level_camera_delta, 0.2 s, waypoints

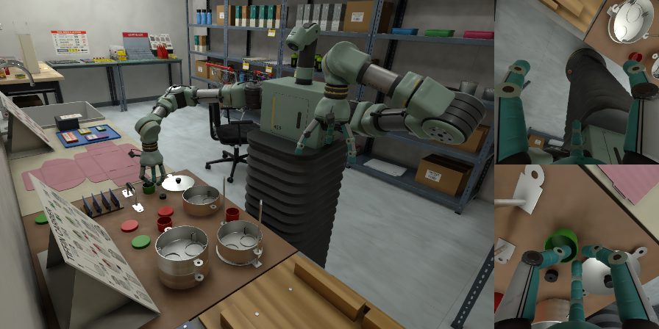R -367 612 1071, 0 100 0, 69 0 72, 20, tips 0 -18 146, 15 9 146, -15 9 146. L 237 312 766, 0 100 0, -98 0 -18, 142, tips 0 82 147, 71 -41 147, -71 -41 147. Base. Camera 1499, 2 43 90, 100 -4 0

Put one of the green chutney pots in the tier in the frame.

R500503500500500500492t500505500i496498500m504498500 L500500500500500501500
